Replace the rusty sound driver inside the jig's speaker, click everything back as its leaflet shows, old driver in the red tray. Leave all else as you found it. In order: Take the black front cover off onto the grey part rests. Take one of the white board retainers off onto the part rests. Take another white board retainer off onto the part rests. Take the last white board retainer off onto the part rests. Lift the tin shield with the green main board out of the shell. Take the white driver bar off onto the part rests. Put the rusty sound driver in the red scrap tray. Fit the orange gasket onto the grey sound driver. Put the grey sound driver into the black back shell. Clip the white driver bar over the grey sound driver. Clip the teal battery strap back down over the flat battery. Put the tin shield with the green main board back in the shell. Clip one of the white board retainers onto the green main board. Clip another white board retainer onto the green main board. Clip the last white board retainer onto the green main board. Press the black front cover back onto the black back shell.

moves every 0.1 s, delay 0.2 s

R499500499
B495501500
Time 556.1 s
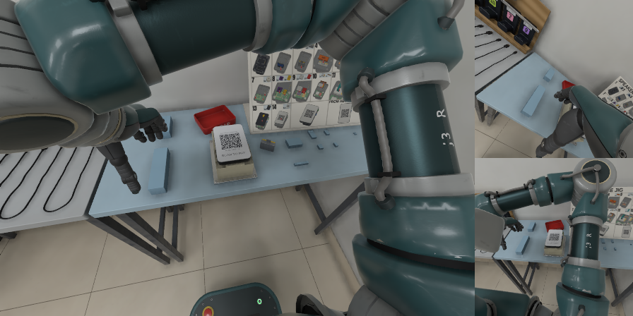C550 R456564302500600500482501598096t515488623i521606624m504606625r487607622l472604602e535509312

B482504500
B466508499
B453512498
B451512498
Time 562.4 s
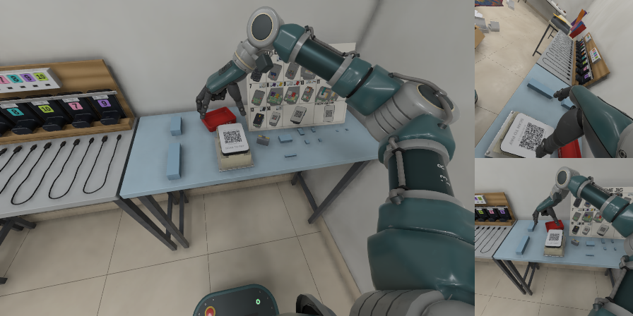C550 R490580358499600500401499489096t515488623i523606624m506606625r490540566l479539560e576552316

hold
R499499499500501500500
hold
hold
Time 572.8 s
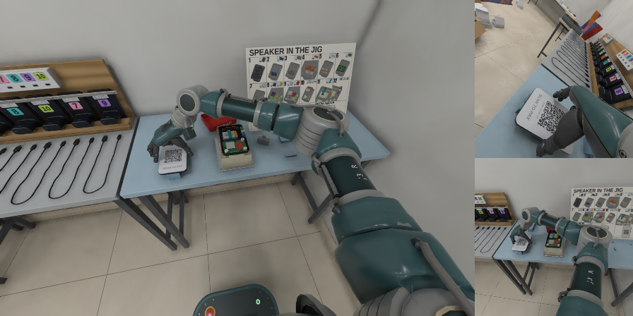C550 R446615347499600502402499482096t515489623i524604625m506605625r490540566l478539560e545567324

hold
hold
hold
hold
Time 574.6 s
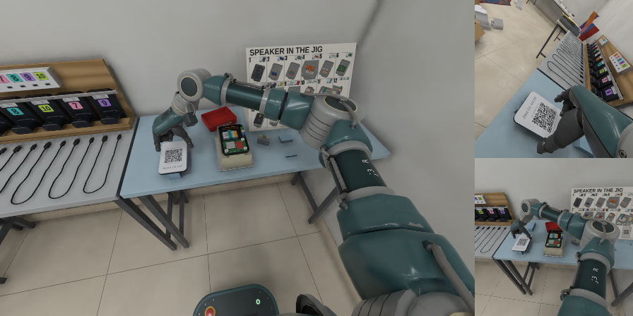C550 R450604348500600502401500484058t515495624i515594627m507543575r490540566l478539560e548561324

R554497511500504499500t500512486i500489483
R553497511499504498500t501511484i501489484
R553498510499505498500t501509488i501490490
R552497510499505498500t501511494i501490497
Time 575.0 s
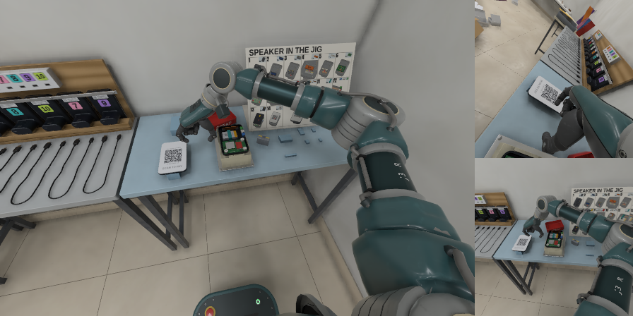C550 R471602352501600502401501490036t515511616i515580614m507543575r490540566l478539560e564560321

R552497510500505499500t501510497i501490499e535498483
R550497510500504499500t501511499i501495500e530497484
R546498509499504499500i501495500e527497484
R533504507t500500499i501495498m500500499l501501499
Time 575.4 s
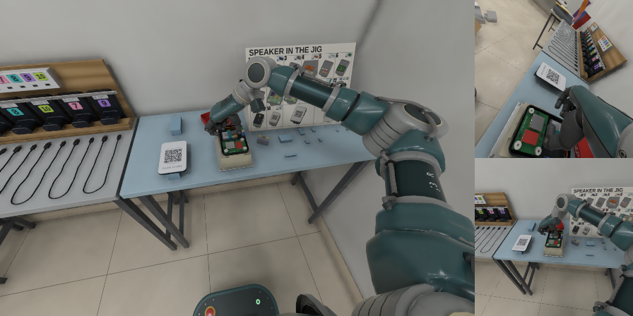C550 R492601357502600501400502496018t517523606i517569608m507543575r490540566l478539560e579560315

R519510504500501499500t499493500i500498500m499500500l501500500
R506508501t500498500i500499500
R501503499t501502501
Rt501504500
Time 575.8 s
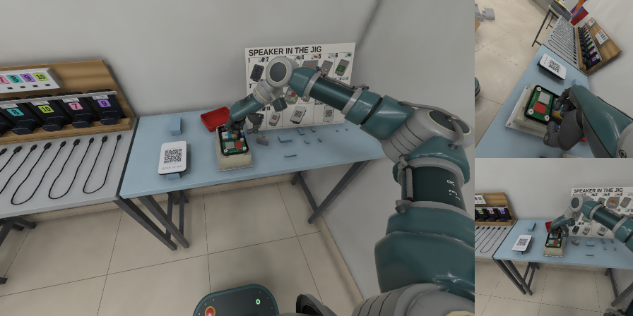C550 R504604360503600500400503499016t516524606i518565607m506543574r490540566l479539560e587560310

Rt500503499i500498499
Rt501509496i502490496m501500498r500500498l500501498
Rt500502500i500500501m501500500r500500501l500501500
Rt500504499i500497499m500500499r499500500l500500499
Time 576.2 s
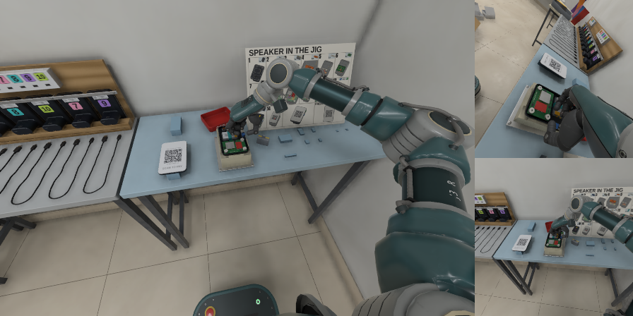C550 R504604360503600501400503499011t517528606i518564607m506543574r490540566l479539560e588561310

Rt500497502i499506502m500500501r500500501l500500501
Rt500498501
hold
hold
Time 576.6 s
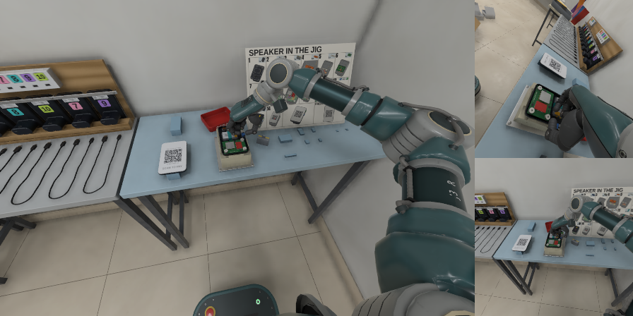C550 R504604360503600501400503499007t518531605i518563607m506543574r490540566l479539559e588561310

R499510499t500501500i500498500
R498519499499501499500t501506498i501494498m500500498r500500498l500500498
R499521499t500502500i500499500m499500500r499500500l500499500
R499513499t501507498i501494498m500500498r500500499l500500499
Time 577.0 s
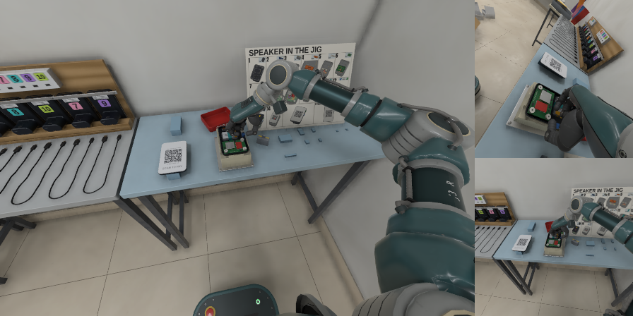C550 R504606360503600500400503499009t518530606i518564608m506543574r490540566l479539560e588561310

R500506499t499498501i499502501m500500501r500500501l500500501
hold
R499501499t499495502
hold
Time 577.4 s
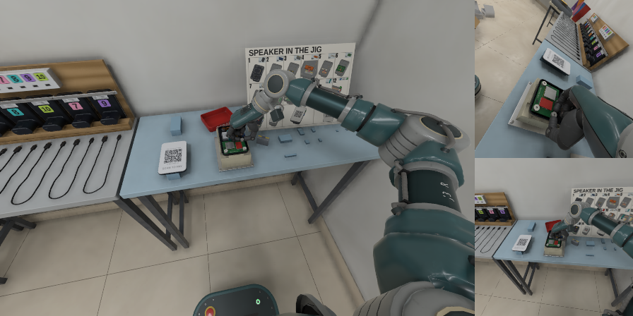C550 R504611360504600500400504500002t518535605i518561607m506543573r490540565l478539559e587564310

Rt500496502i500502501
Rt500496503
Ri500502502
hold
R500503499i499501501
Rt500503501i500495500
hold
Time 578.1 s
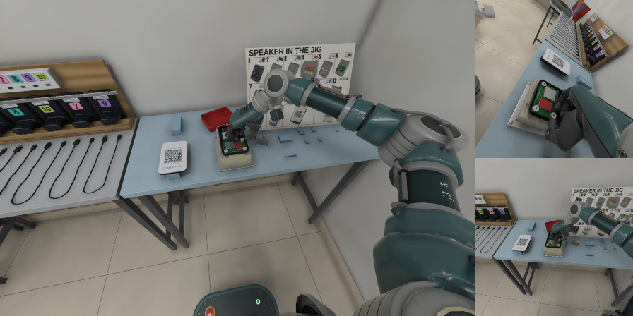C550 R504610360504600500400504500007t518531606i518563608m506543574r490540566l478539559e587564310

R500503499500500500500i501495500
Rt500503500i501495500
Ri500500499
Rt500502500
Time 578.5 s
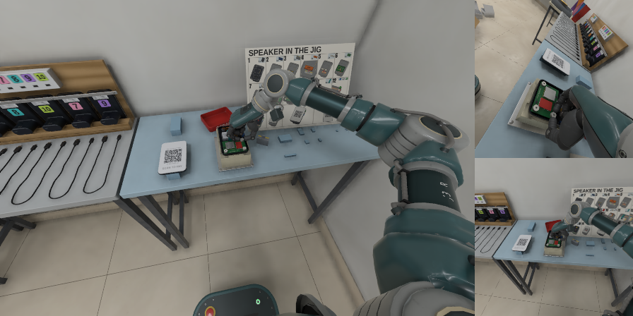C550 R504610360504600500400504500002t518534606i518559608m506543574r490540566l478539559e587564310

Rt500502499i500495498
Rt500501500m500500498r500500499l501500499
Ri501495499r500501498l501500498
hold
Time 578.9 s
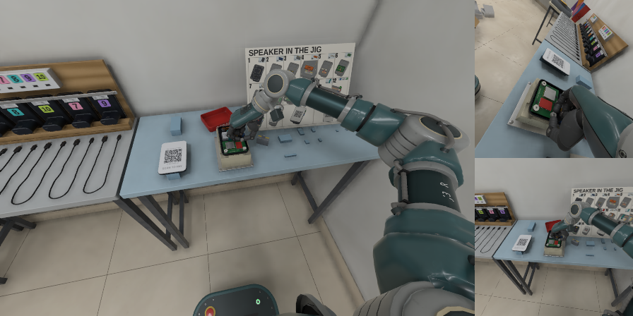C550 R504611360504600500400504500000t518535605i518558607m506543574r490540566l478539559e587564310

R501503499500500502500m500500499
R501502499500500507500t500502499r500500499
R501502499500500508500
R501502499500500505500
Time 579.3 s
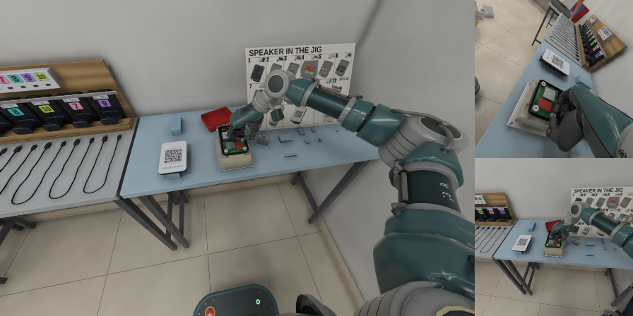C550 R504611360502600500400502500000t518535605i519557608m506543572r490541564l479539558e587564310

R500502498500500503500
R501501498500500505500t501502500i501495497m500500499l500500499
R501501499500500505500t501503500i501493497r500500499
Rt501504499
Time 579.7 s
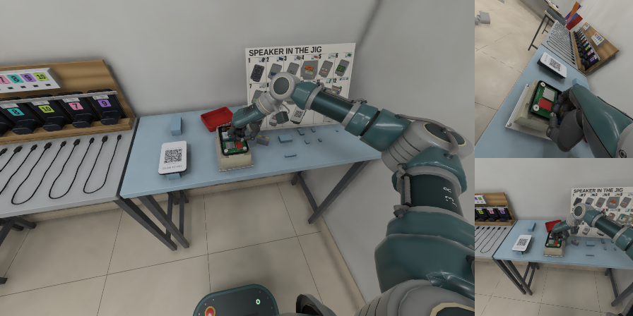C550 R503611360494600500400494500000t517535604i519557608m506543571r490541563l479539557e590566308

R500502499500500501500t501505499i501492496m500500499
hold
R500502499500500502500t501506498i502491495m500500499r499501499l500501499
R500502499500500504500
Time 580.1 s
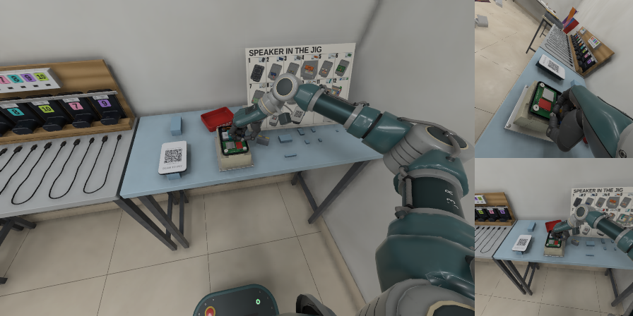C550 R504610360490600500401490500000t518535605i518557608m506543570r490540563l479539557e591567307

R501502499500500505500t501508497i502490494m500500499r500501499
hold
Rt501509497i501489494m500501499r500500499l500500499
Ri502488493
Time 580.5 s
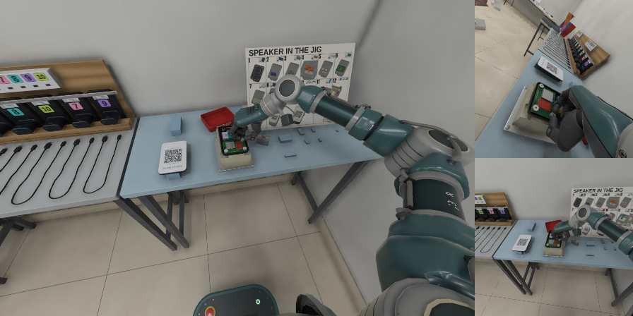C550 R503610360485599500401485500000t517536605i519557608m506543569r490541562l479540556e592568306

R501502499500500502500
R501502499500500504500t502510496i503487492m500500499r500500499
R501502499500500505500
Rt502511495i503486491l501500499
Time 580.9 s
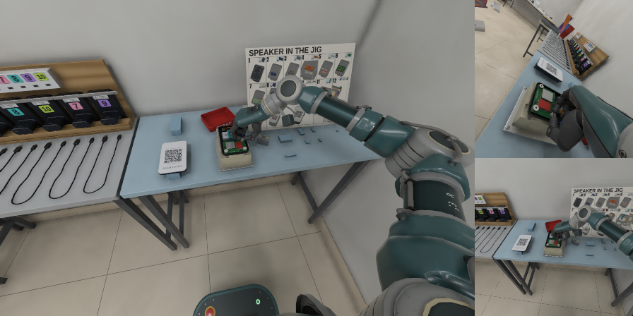C550 R503610360483599500401483500000t517536605i519557608m507544568r490541561l478540555e592569306

hold
Rt502512494i504484490m500500499r500501499
R500503498500500501500
R501502498500500504500t502513494i504483489m500500499r500501499
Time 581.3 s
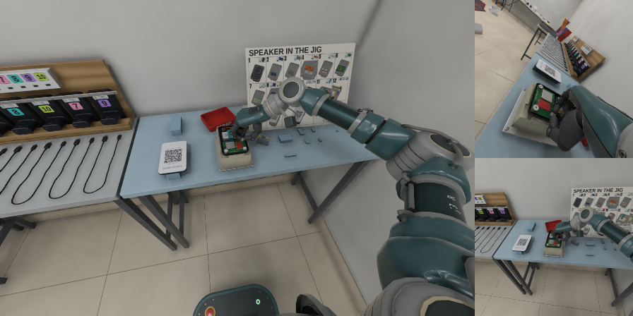C550 R503610360480598500402480500000t518536605i518557608m507544568r490541560l479540554e593570305

R501502499500500504500
Rt502514493i504482487m500500499r500500499l500501499
R500503499500500501500
Rt502515492i504481486m500500499
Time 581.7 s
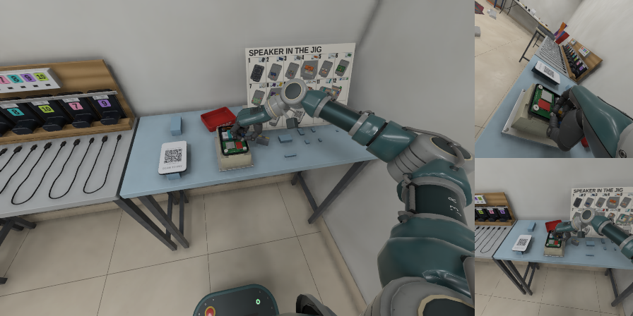C550 R503610360476597500403476500000t518536605i518557609m507544567r490542559l479540554e594571304

hold
R500503499500500499500t502516492i504480485m500501499r499501499l500500499
R499502498500500495500t502514493i503482487m500501498r499501498
R499501498500500490500t502510495i503485489l500500498e494488508
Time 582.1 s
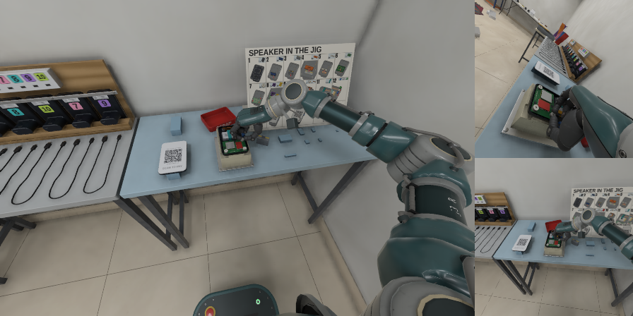C550 R503610360475597500403475500000t517536605i519557609m507544565r490542559l479541553e594571304

R498500499500500486500t501508497i502487491m500500498r500501498
R498499499500500485500t501506498i502488492
R498497498500500487500t501505498i502490493
R499495498500500491500t501505498i500491494
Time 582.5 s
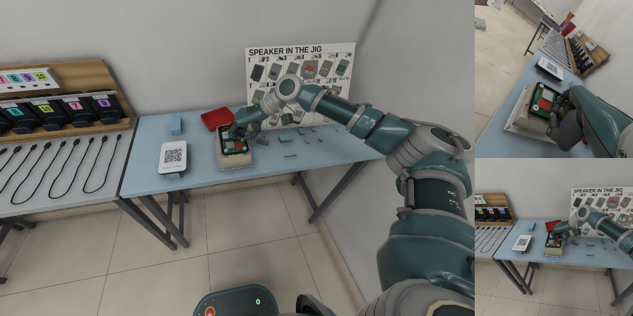C550 R503610360489599500401489500000t517536605i520557608m507545563r490543556l478541551e592567306

R499493498500500495500t501505498
R500493498t501504498i500492495
Rt501505498i500494496
hold
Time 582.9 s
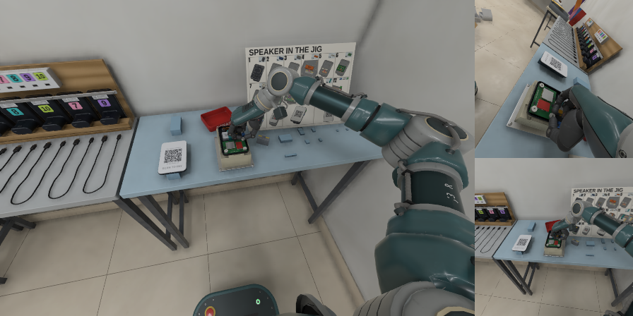C550 R504608360500600499400500501001t517534607i520555607m507545563r490543556l478541551e589563309

Ri501495497
Ri501496498l500501500
hold
R499499499
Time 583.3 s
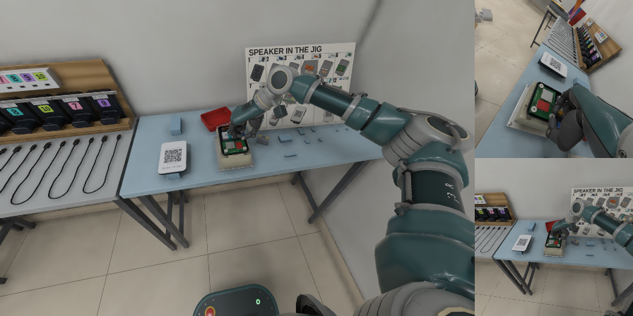C550 R504607359500600500400500500001t518534607i519555607m507545563r490543556l478541551e588563309

hold
hold
R495494498
R490489497500503500500
R480489495500509500500
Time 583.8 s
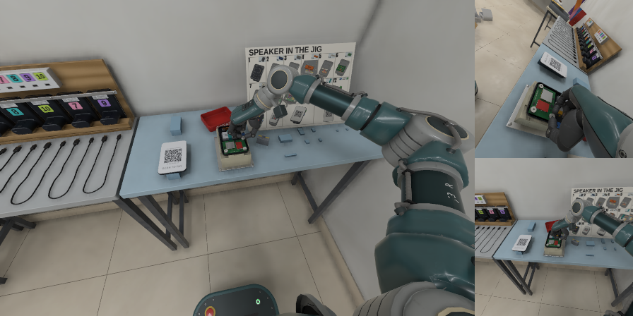C550 R504607360500600500400500500001t518534607i519555607m507545563r490543556l478542551e588563309

R472495493500516500500
R466499492501519500500
R464499492501520500500t501506496i500497499e488492508
R463500491500519500500e485489510
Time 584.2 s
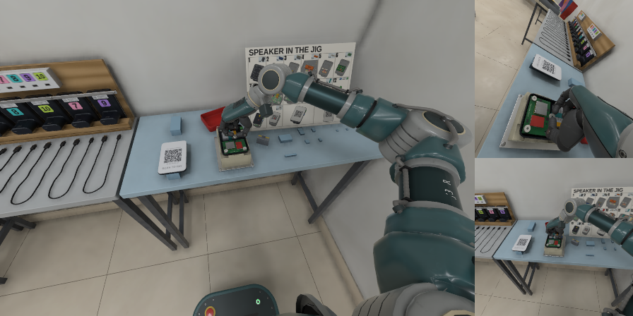C550 R495604358500600499401500515001t518534607i519555607m507545563r490543556l478542551e586561310

R464499491500520500500
R465501491500520500500
R467499491500520501500
R470503492500519500500
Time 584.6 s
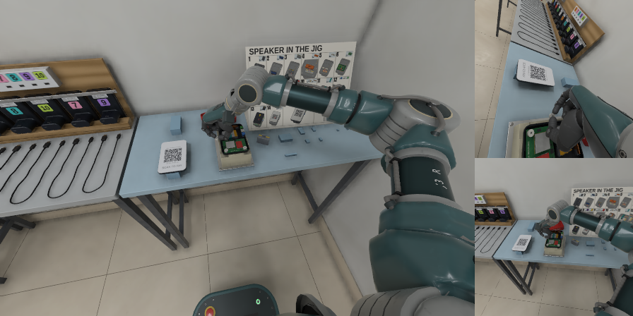C550 R482604355501600500409501541001t518534606i519556608m507545563r490543556l478542551e580556314

R475507493500520500500
R479516495501520500500
R485526496500519500500
R491535497500516500500
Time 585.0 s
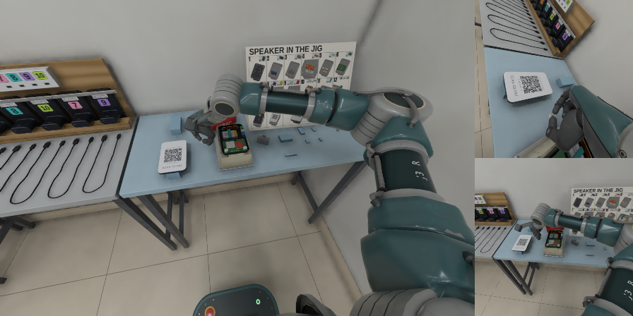C550 R471605353500600500423501564001t518535606i519556608m507545563r490543556l478542551e571555319

R496538499500512500500
R499535498501507500500
R500528499
R500519499
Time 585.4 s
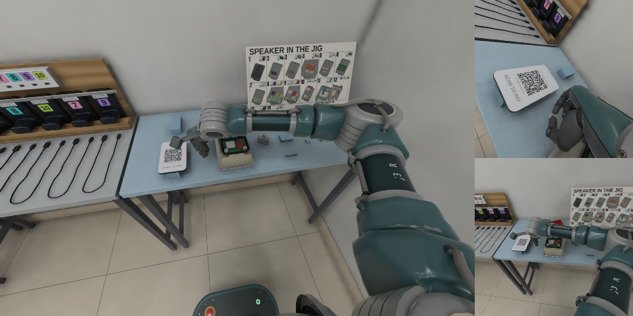C550 R468619352501600499437501578001t518535606i519556608m507545563r490543556l478542551e565561321

R500512499
R499505499
R499502499
R499501499
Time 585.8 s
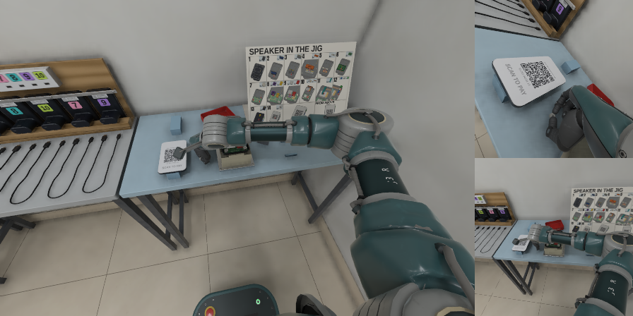C550 R468626352500600500438500579001t518535606i519556608m507545563r490543556l478542551e565567320

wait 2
Rt500502499i500497499
Rt500501500i500499500
Rt500499500i500501500
Rt500498500i500502500
Rt500497500i500503500
Rt500496500i499504500
Rt500496500i499505500m500500502r500499501l500499501
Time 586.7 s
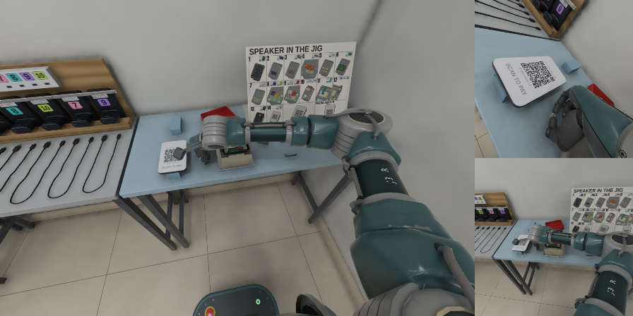C550 R468626352500600500438500579003t518534605i518558608m507545563r490543556l478542551e565567321

Rt500499501m500499506r500500503l501498504
Rr500499504l500499503
Rm500500506r500497505l501498506
R499495499m500500506r500498506l500500503e501495500
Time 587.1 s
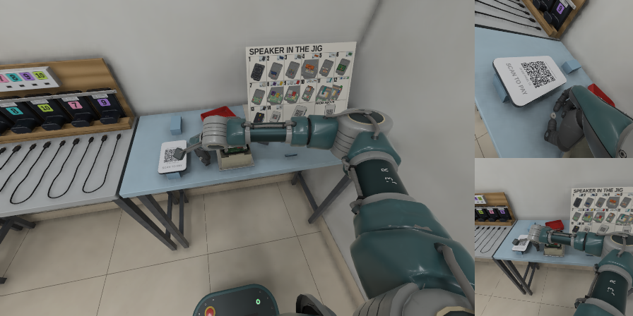C550 R468627352500600500438500579008t518530606i518563608m507544566r490543558l478541553e565567320

R499487499r500500504l500500503e500489501
R499474499500501500500r500501503l500500502
R500463499499503500500r500500502
R503455498499508500500t500499500i500501500
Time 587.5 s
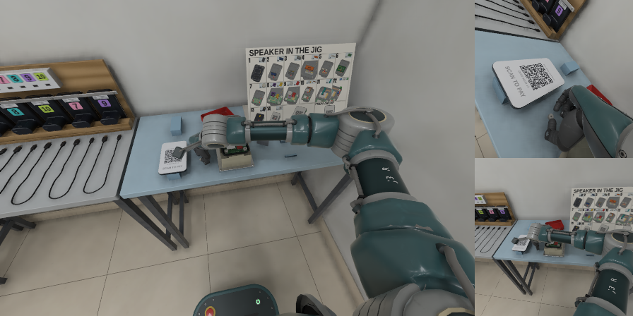C550 R467624352500600500438500579008t518531606i518563608m507544573r490541564l478540557e565566321

R508454498499513500500m500500501l501500501
R517462497500517499500
R525476497499519499500e512485496
R534489496499519499500l500499501e519491493
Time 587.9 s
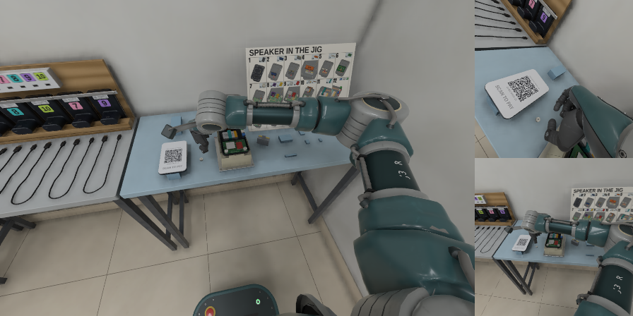C550 R470607352500600499449501586009t518530606i518564608m507544574r490541566l478540559e565558321

R541495496499519500500e527494489
R546497495499519500500
R548496495499520499500
R546496495499519499500
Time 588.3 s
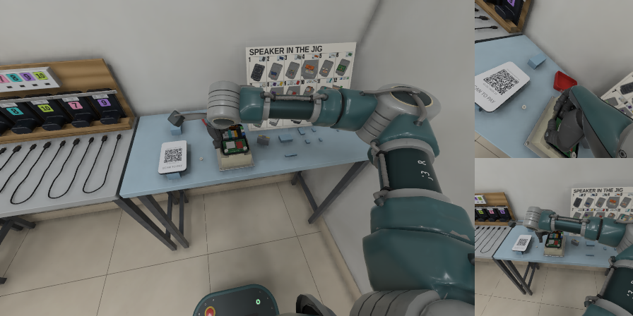C550 R484601351500600498473501596009t518530606i518564608m507544574r490541566l478539560e573552318

R544497495499518499500
R536501496499515499500e521499487
R523507497499510499500
R510509498
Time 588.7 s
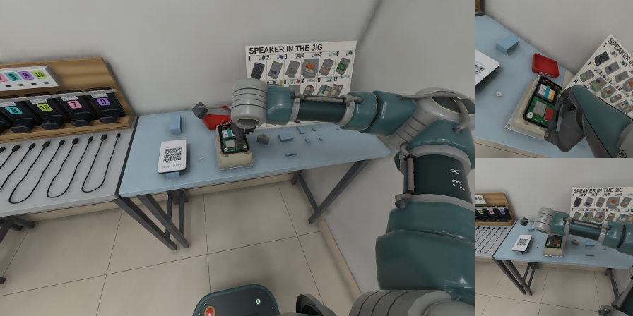C550 R503600349499600497499503600009t518530606i518564608m507544574r490541566l478539560e584552312

R503507499
hold
hold
hold
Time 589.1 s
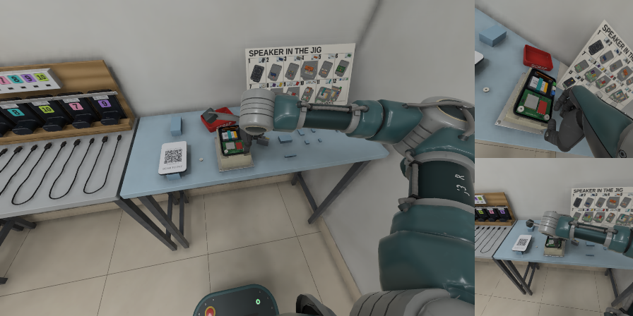C550 R507605349500600496505504600009t518530606i518564608m507544574r490541566l478539560e588555310

hold
R498510499t500502500i500498499l501500499
R497519498t500505499i501495498m500500498r500500499l501501498
R498520498t500502499i501498499m499500500r500499500l501500500
R499513499t500499500i500500501
R500506499i499502501m500500501r500500501l500500501
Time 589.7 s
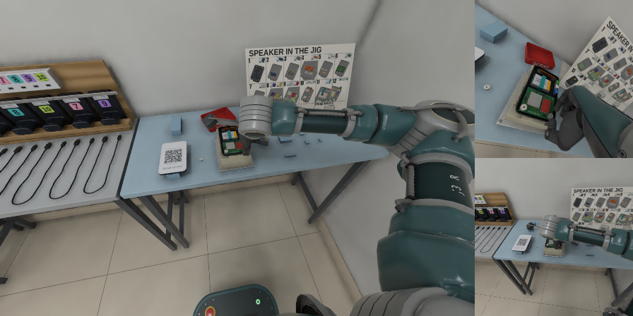C550 R507609348500600496505504600005t518533606i518561607m507544573r490541565l479539559e588556310

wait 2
Rt500498502
Rt500500502i500498501
Rt500503502i501496501
hold
Rt500503501i501495500
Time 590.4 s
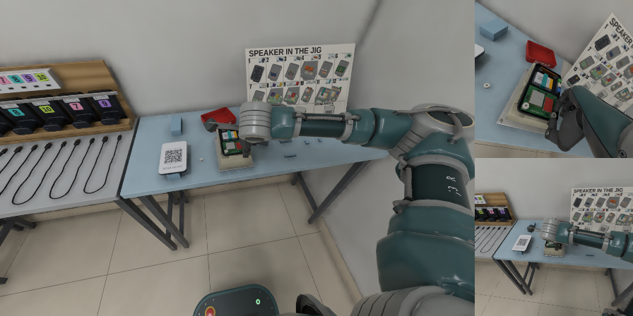C550 R507611349500600497505503600005t518533605i518562607m507544574r490540566l479539560e588558310

Rt500503501i499500500
R499504499t500499501i499500500
Rt500506497i501492496m500500499r500500499l500500499
Rt501505497m500500497r500500497l500500497
Rt501503499i501495498
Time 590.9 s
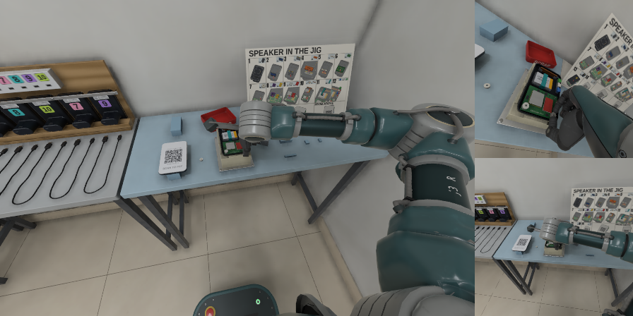C550 R506611349500600497505503600001t518535606i518559608m507544574r490540566l479539560e588558310

Rt501504499i501495498m500500497r500500497
R500503498500500500500
R500502498504500500500t501505498i501494497l500501499
R499502497508500499500
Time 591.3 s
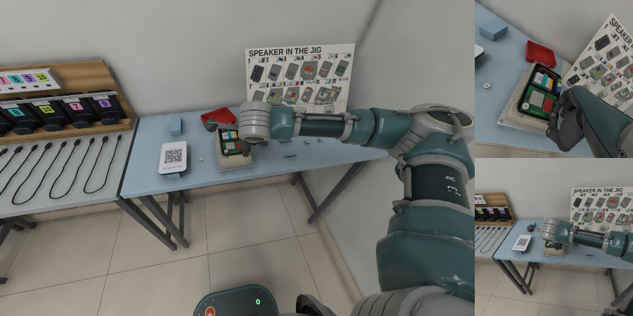C550 R506611349500600497505503600000t518535605i519557607m507544571r490540563l478539557e587558310

R499502498507500499500t501506498i501493497m500500499r500501499
R499502498504500499500t501507498i502491496l501500499
R500502498504500499500
R500502498506500499500t501509497i502490494m500500499r500500499
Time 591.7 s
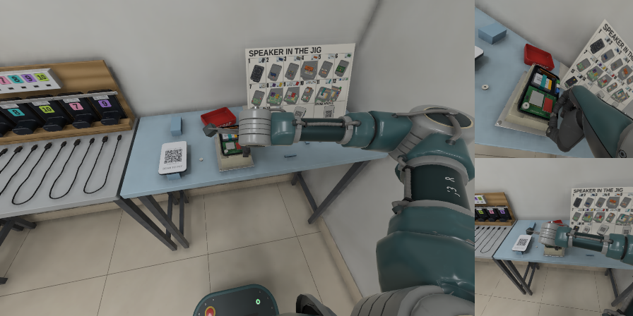C550 R506611349500600504505496600000t518535604i518557608m507544570r490541562l478540556e588559310

hold
Rt501510496i501488493m500500499
hold
Rt502511496m500500499r500501499l500500499
